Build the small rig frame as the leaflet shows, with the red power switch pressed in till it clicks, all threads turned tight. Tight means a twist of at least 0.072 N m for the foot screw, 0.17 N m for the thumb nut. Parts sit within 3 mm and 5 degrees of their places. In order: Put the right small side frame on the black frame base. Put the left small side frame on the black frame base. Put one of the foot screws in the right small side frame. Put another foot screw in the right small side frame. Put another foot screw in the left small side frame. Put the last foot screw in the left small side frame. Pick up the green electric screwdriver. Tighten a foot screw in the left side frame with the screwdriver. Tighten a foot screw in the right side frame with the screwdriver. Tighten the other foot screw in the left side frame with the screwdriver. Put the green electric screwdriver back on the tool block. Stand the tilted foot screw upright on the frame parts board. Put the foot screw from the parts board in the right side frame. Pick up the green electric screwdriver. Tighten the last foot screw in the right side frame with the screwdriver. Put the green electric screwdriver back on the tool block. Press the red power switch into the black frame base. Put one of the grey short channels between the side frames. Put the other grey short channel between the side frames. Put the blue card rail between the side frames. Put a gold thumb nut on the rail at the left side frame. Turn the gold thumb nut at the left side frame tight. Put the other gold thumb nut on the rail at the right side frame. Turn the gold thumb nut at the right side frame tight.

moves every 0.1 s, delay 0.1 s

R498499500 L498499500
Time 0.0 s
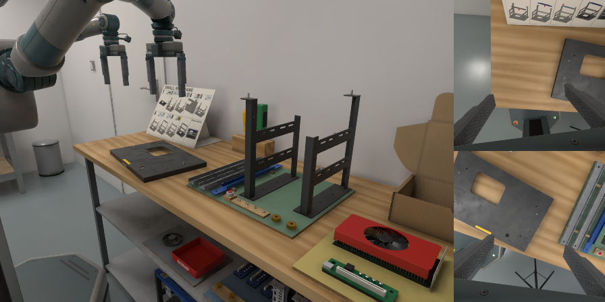C518 R448528509500600500583500445128e430452426 L370527600500600500583500445128e294470636

R498497499 L498498500
R498493499e501494502 L499494500e502495500
R499487499e501488502 L499487499e502489500
R499480500e502481502 L499480499e502481500
R499474500e501475502 L498473499e501476500
R498467500e500471502 L498467499e501472499
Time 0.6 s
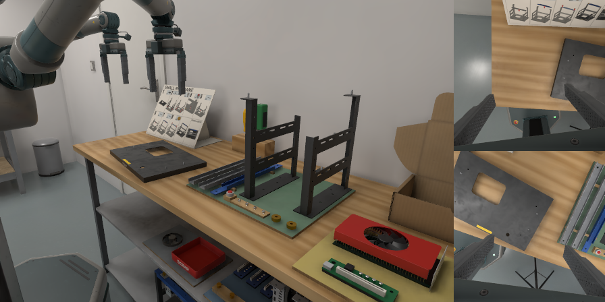C518 R448525509500600500583500445128e430449426 L371524600500600500583500445128e294468636

R498466499e500470502 L498466500e501471499
R498465499e500470502 L498466500e501470499
R498467499e501470502 L498468500e502471499
R499468500e501470502 L499469499e502471499
R499471500e501471502 L499471499e502472500
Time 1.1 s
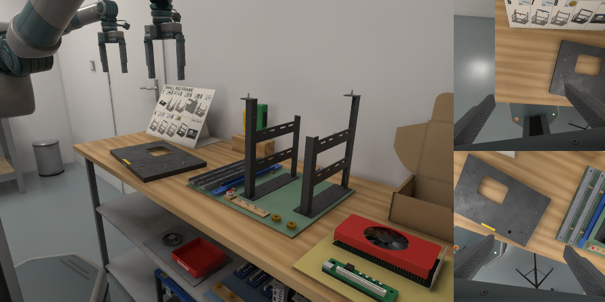C518 R448512509500600500583500445128e429436426 L370511600500600500583500445128e294454635

R499471500e501471502 L499471499e502473500
R498472499e502472502 L498472500e501473500
R498470499e502471502 L498471500e501473500
R498470499e502471502 L498470500e501472500
R498469500e501470502 L498470500e501472500
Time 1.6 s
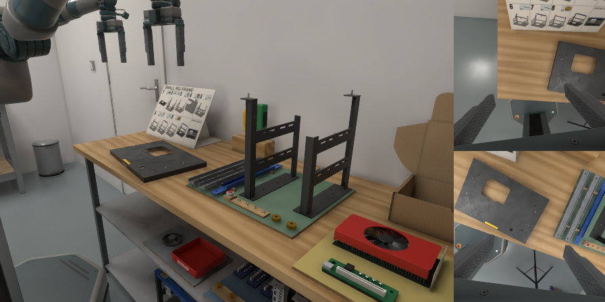C518 R448502509500600500583500445128e429427426 L371501600500600500583500445128e294445635

R498470500e501471502 L498470499e501472500
R498471500e501472502 L498471499e501473500
R498471499e501472502 L498471499e501473500
R498471499e502472502 L498471500e502473500
R498470499e502471502 L498470500e502472500
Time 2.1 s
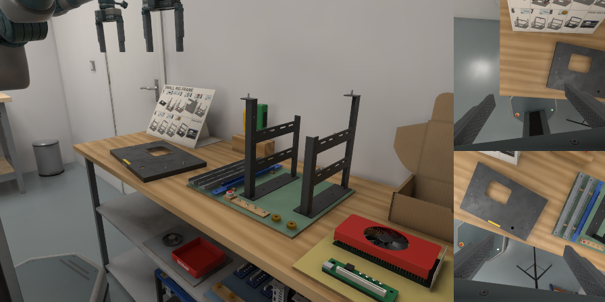C518 R448490509500600500583500445128e429413426 L370488600500600500583500445128e294431635

R498470500e502470502 L498470500e502471500
R498472500e502471502 L498473500e502472500
R498477500e503474502 L499478499e502476501
R499484499 L499484499e502485501
Le502492500
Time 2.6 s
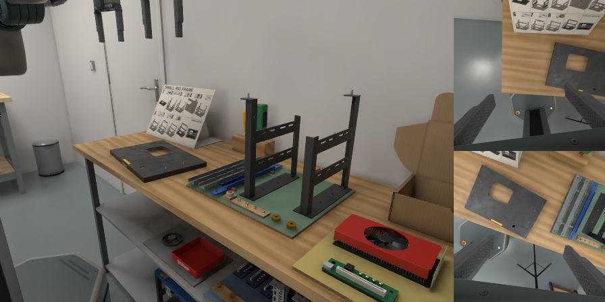C518 R448480509500600500583500445128e430404426 L370479600500600500583500445128e294422636

hold
R498497500 L498498500
L498498500
hold
hold
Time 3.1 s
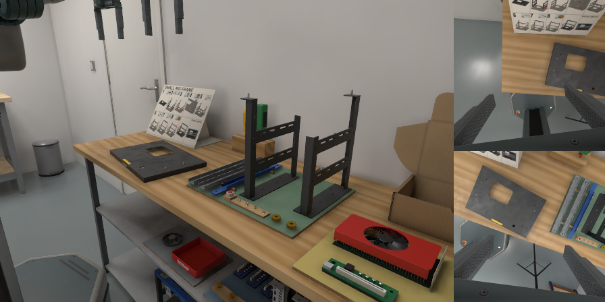C518 R448478509500600500583500445128e430402426 L371477600500600500583500445128e294420636

hold
B500498500
B498492500
B495481500
B491469499
